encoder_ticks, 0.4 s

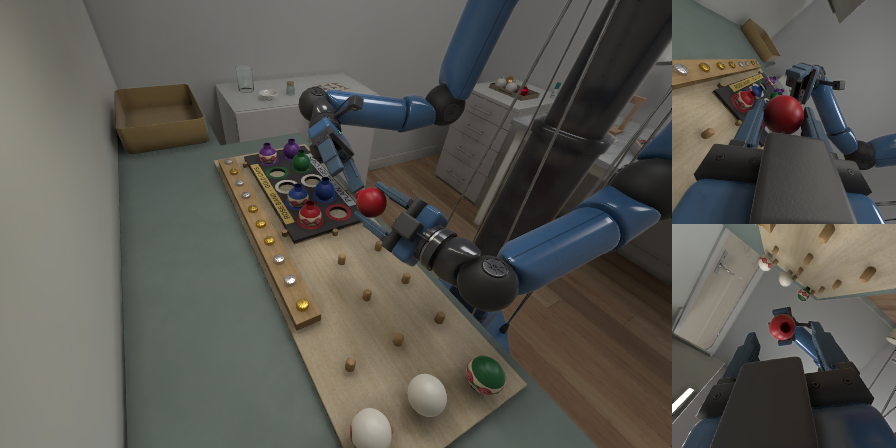R joints 34 1 95 75 -103 45, 462 -220 184, 36 89 -28, -70 5 -71, 75. L joints -17 14 69 90 -76 -53, 482 -131 183, -6 -100 -3, -71 2 70, 53. Torso joints 808. Base. Camera 836 130 511, -53 -53 -66, -74 67 7
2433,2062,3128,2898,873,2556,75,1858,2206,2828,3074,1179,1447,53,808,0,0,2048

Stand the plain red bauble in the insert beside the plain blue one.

2380,2064,3044,3005,919,2535,75,1796,2262,2653,3242,1182,1300,46,808,0,0,2048
